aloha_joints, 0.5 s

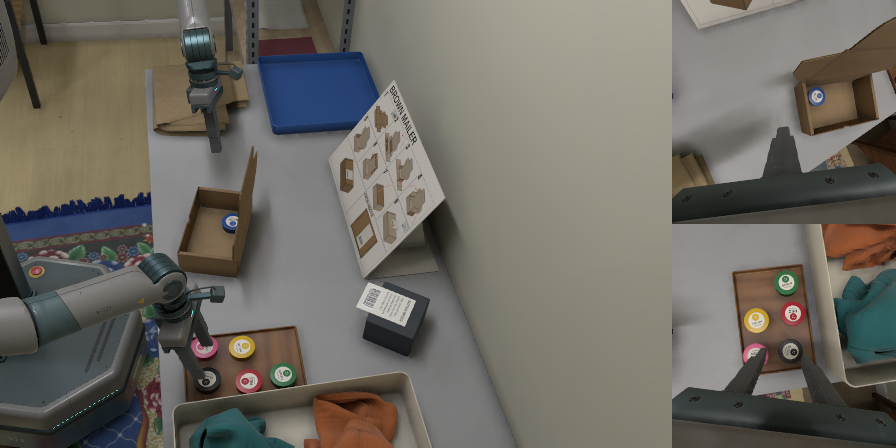R joints 57 56 -78 100 59 -68 47, 610 -372 859, 22 1 -97, 1 -100 0, 64. L joints 70 52 -96 121 63 -60 73, 523 193 911, 18 -26 -95, -2 -97 26, 0. Torso joints 820. Base. Camera 837 -1083 2092, 0 67 -74, 99 9 9
[1.228, 0.914, -1.677, 2.105, 1.092, -1.055, 1.276, 0.00, 0.987, 0.982, -1.368, 1.746, 1.036, -1.181, 0.813, 0.50, 0.820, 0.000, 0.000, 0.000]

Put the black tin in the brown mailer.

[1.228, 0.914, -1.678, 2.104, 1.091, -1.055, 1.276, 0.00, 0.983, 0.996, -1.366, 1.710, 1.050, -1.155, 0.769, 0.50, 0.821, 0.000, 0.000, 0.000]
